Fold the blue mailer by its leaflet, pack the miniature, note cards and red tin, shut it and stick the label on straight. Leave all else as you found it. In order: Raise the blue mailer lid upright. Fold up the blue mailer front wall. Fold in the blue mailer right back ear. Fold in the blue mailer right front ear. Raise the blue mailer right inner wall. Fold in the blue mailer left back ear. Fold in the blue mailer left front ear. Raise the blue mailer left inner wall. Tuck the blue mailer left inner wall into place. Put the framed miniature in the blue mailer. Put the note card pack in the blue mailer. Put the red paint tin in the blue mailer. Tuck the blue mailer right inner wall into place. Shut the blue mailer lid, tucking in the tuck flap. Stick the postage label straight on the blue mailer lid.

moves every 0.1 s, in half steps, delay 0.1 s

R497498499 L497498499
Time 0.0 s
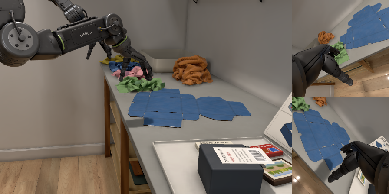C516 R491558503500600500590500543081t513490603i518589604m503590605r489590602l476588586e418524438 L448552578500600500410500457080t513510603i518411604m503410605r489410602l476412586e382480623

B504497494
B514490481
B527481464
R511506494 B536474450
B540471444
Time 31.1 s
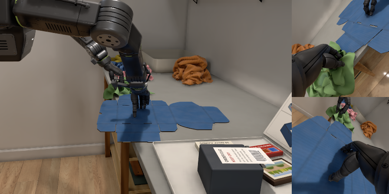C516 R493594523501600502513497599081t513492603i518589604m503590605r489590602l476588586e478510438 L465589587498600500400498502000t513461605i517447605m503452606r489455603l477454592e386509623

L487500505
L488500504
L488500504
Rt506501500 L487502505
L487502505
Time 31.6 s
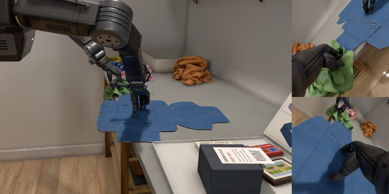C516 R493594523501600503513497599081t513492603i518589604m503590605r489590602l476588586e478510438 L463589588498600500400498502000t513461605i517447605m503452606r489455603l477454592e383509624

L487502505
L487502505
Rt505501500 L487502505
L487500505
Rm500496501 L487500505
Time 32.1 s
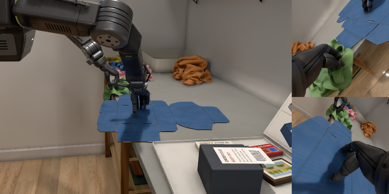C516 R493594523501600503513497599081t513492602i518589604m503590605r489590602l476588586e478510438 L460590590498600500400498502000t513461605i517447605m503452606r489455603l477454592e381509624

L487500505
L487502505
L487502505
L488502504
hold
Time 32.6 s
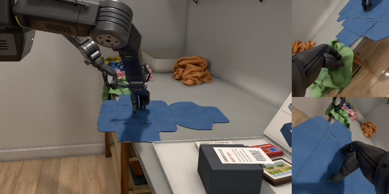C516 R493594523501600503513497599081t513492602i518589604m503590605r489590602l476588586e478510438 L457591591498600500400498502000t513461605i517447605m503452606r489455603l477454592e378508624

Rt504501501
hold
hold
hold
L499498498
hold
Rm501496501
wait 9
Rm500496500
hold
hold
hold
hold
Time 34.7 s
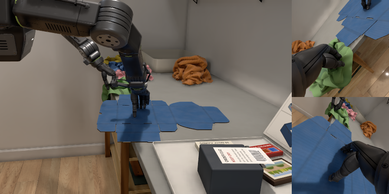C516 R493594523501600503513497599081t513492603i518589604m504589605r489590602l476588586e478510438 L457591592498600500400498502000t513461605i517447605m503452606r489455603l477454592e377508624

Rm500498501
hold
L498498501
L498498505
Rm500498501 L497496511500498500500
Rm500499501 L497494511
L498494513500498500500
L498496513500498500500
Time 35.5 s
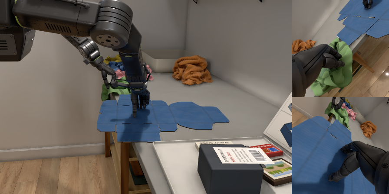C516 R493594523501600503513497599081t513492603i518589604m504589606r489590602l476588586e478510438 L456590594498600500400498501000t513461605i517447605m503452606r489455603l477454592e376508624

L498496513
L495496512500496500500
L495494512
Rm499500500 L496494514
L498494513502498499500
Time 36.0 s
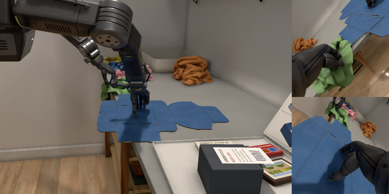C516 R493594523501600503513497599081t513492603i518589604m505589606r489590602l476588586e478510438 L456589597498600499400498499000t513461605i517447605m503452606r489455603l477454592e374507624

Rt503501500m498500500 L498496513
L498496513500496500500
L496494514
Rm498499500 L496494514
L496494514500498500500
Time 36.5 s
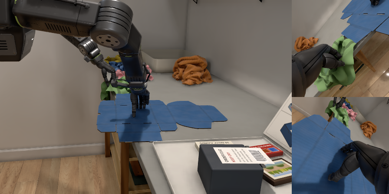C516 R492594523501600503513497599081t515493603i518589604m503590605r489590602l476588586e478510438 L455588599499600499400499497000t514460604i517446605m503451606r489455603l477454592e372506624

L497496515503496501500
L497496515
L496496514
L496496509500498500500
Rt500501500m500498501 L497498504
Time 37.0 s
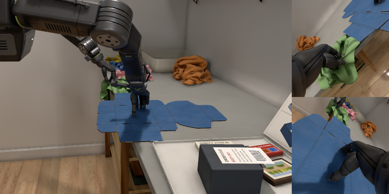C516 R493594523501600502513498599081t515493603i518589604m503590605r489590602l476588586e478510438 L455588602498600500400498496000t518458604i517445606m503452606r489455603l477454592e371506624

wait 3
Rt499500500
hold
hold
Rt498501500m501498500
hold
hold
Rt497501500
hold
Rm500497501
hold
Rt496501500
hold
hold
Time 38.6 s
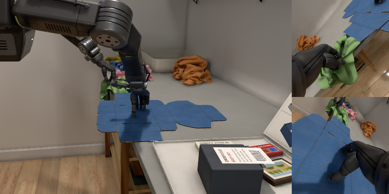C516 R493594523501600503514497599081t515492602i518589604m503590605r489590602l476588586e478510438 L455588602499600500400499495000t518458604i517445606m503452606r489455603l477454592e371506624

hold
Rt495501500m501497501
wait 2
R497512495 L498506501
R497516495 L500512500
R497520495t494502500 L500518500
R498524496 L501518497
L501514497
Rt494502500
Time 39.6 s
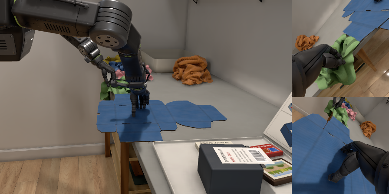C516 R493594523501600503514497599081t515492602i518589604m503589605r489590602l476588586e478510438 L455590601499600500400499495000t518458604i517445606m503452606r489456603l477454592e374507624

R499524494m501497501
Rt493503500
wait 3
Rt492503500
Rm501498502 L500500504
L500500509
L499500512
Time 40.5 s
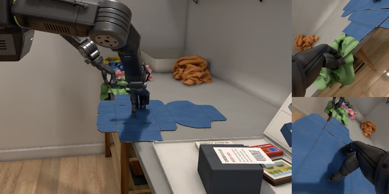C516 R493594523501600503514497599081t515492602i518589604m503590605r489590602l476588586e478510438 L455591601499600500400499495000t518458604i517445606m503452606r489456603l477454592e374507624

Rt491503500 L500502513500498500500
L500502516
L499502519
Rt490502500 L499502519501498502500
Rm500497501 L500502516
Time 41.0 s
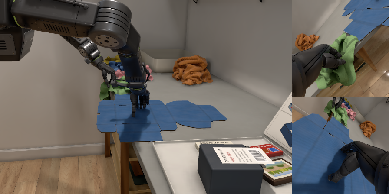C516 R493594523501600503514497599081t515492602i518589604m504590605r489590602l476588586e478510438 L455591604499600499400499495000t519457603i517445606m503452606r489456603l477454592e373507624

L498502517501496502500
Rt490503500 L498502517
L496502518
L497504520
Rt489503499 L497504520502498499500
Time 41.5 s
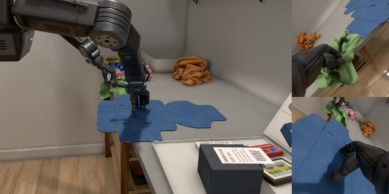C516 R492594523501600503514497599081t515492602i518589604m503590605r489590602l476588586e478510439 L455591607498600499400498494000t520456603i517444606m503452606r489456603l477454592e372507624

L498504522t494491496i500511497
R503500501500500500500 L502500499500500500500
L502500495
R501500502t493501500m500496501
R496502497t504497502 L496498497500498500500
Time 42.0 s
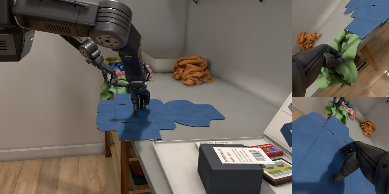C516 R493594524501600503515497599081t505495602i518589604m505589606r489590602l476588586e478510438 L455592608499600499400498494000t522454602i517444606m503454605r489456603l477454592e372507624

Rt508495502
Rm499499500
Rt506498500
hold
Rt504499500
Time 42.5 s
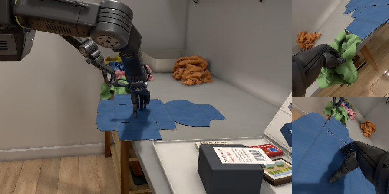C516 R493594524501600503514497599081t511490603i518589604m504589605r489590602l476588586e478510438 L455592608499600499400499493000t522454602i517444606m503454605r489456603l477454592e372506624

Rt504499500m499499500
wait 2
R496506497 Lt493489494i500513496m501505497
R496510497 Lt495480488i500518494m501507496
R498514496 Lt495477486i500520493m501508496
R498516496
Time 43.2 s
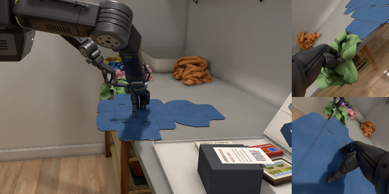C516 R493595523501600503514497599081t513489603i518589604m503589605r489590602l476588586e478511438 L455592608499600499400499493000t522453602i517444606m503454605r489456603l477454592e372506624

R498518496 L501498506503498501500
Rt502501500 L502496512503496501500
L505496518501494502500
Rt501502501m500500502 L504496520500494500500
Rt501503501 L505496522500494500500
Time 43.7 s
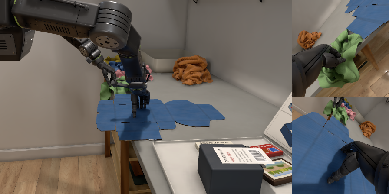C516 R493595524501600504514496599081t513487602i518589604m503589604r489590602l476588586e478511438 L455591610498600500400498491000t523453602i518444606m504455605r489456603l477454592e372506624

Rt501504501 L502494521502494499500t495478486
L502496517
Rt501504501
L500500509501498502500
hold
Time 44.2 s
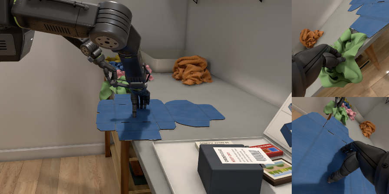C516 R493595523501600504514496599081t514489603i518589604m504590605r489590602l476588586e478511438 L456591612499600500401499488000t524452601i518444606m504455605r489456603l477454592e372506624

Rt500504501
Rm499499501
Rt500505501
Rt500506501
Rm499498501
Rt500506501m499497502
hold
Rt499504501m499496502
Rt499503500 L498500505
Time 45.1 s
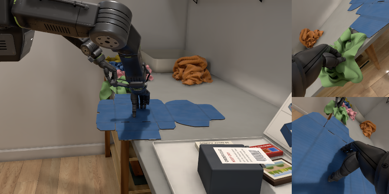C516 R493594523501600503514497599081t514490603i518589604m503591605r489590602l476588586e478511439 L456591612498600500401498488000t524452601i518444606m504455605r489456603l477454592e372506624

Rm499495501
Rm499495501
Rt499505501
Rm499494501
hold
Rt498505501m500494502
hold
Rm500493502
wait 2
R498522496m500492502 L498502513
R498524496 L498502522
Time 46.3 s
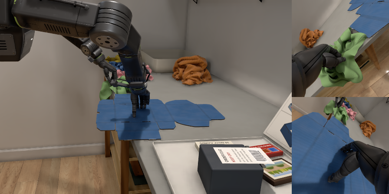C516 R493595524501600503515497599081t513489602i518589604m503591605r489590602l476588586e478511439 L456591613498600500401498488000t524452601i518444606m504455605r489456603l477454592e372506624

R498526496 L499504528
Rm500492502 L501506527
Rt498506501m500492502 L501504520
hold
Rt497506501m500491502
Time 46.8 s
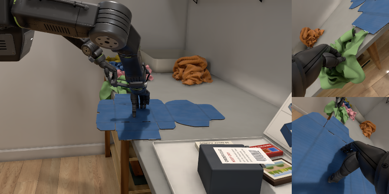C516 R493595524501600503515497599081t513489602i518589604m503591605r489590602l476588586e478511439 L456591616498600500401498488000t525451601i518444606m504456605r489456603l477454592e372506624

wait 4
Rm501490503
hold
hold
hold
Rm501489502
hold
Rt496506501
hold
hold
hold
Rm500489502
hold
Rt495507501
Rm500488502
L499500514
L500498521
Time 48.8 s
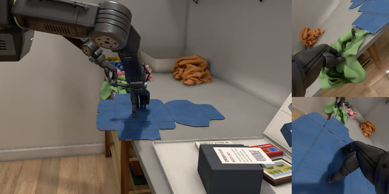C516 R493595524501600503515497599081t513488602i518589604m503590605r489590602l476588586e478511439 L456591616498600500401498489000t525451601i518444606m504456605r489456603l477454592e372506624

L498496526
L499496528
L498496530t490482489
Rm501487503 L499494532
L499496528
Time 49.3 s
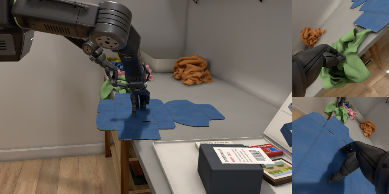C516 R493594524501600503515497599081t513490603i518589604m503590605r489590602l476588586e478511439 L456590620498600500401498489000t528448599i518444606m504457604r489456603l477454592e372506624

Lt489484490
hold
Rm500487502
Rt494503501 L496500514
hold
Rm500486501
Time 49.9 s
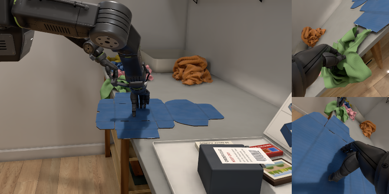C516 R493594524501600503515497599081t513492603i518589604m504590606r489590602l476588586e478511439 L456590621498600500401498489000t529447598i519444606m504457604r489456603l477454592e371506624

Rt494504500 L498500513
Rt494503499
hold
Rt493503500
Rt492504500
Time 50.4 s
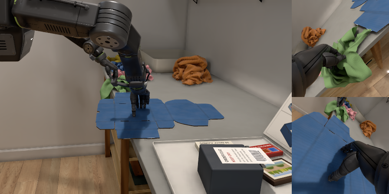C516 R493594524501600502515497599081t514491603i518589604m504590605r489590602l476588586e478511439 L456590621498600500401498489000t530447598i519444606m504457604r489456603l477454592e371506624

hold
hold
Rm500487502
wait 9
Rm500486503
hold
hold
hold
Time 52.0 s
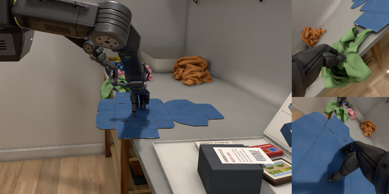C516 R493594524501600503515497599081t513492603i518589604m503590606r489590602l476588586e478511439 L456590621498600500401498489000t530447598i519444606m504457604r489456603l477454592e371506624

hold
Rm500486502
hold
hold
hold
hold
Rt492504500m500486501
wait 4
L506498506
L513496500
L522494495
L525492491
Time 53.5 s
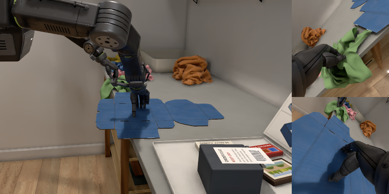C516 R493594524501600503515497599081t513491603i518589604m503589605r489590602l476588586e478511439 L458590620498600500401498489000t529447598i518445606m504458603r489456603l477454592e373506624

L526492488
Rm500487502 L526492486
L534492491
L541492496
L548492501
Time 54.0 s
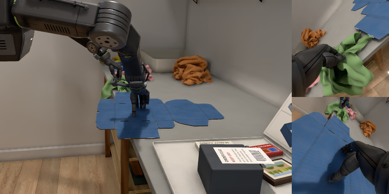C516 R492594524501600503515497599081t513491603i518589604m503589605r489590602l476588586e478511439 L463588618498600500401498488000t528448599i517445605m504461602r489456603l477454592e378507624

Rm501488502 L551492502
L551494502
Rm501488503 L551494502
Rt493505501 L551494502
L552492504e541498496
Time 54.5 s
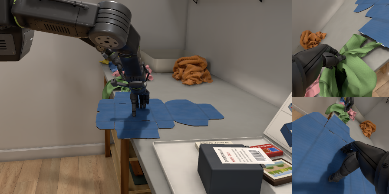C516 R493594524501600503515497599081t513491603i518589604m503589605r489590602l476588586e478511439 L473587618497600500401497488000t528448599i517445605m504461602r489456603l477454592e387509623

Rt493504500m501488502 L553494497
L553498489
L552500483
Rt494504500m503489502 L553500480
Rm503489502 L553500480
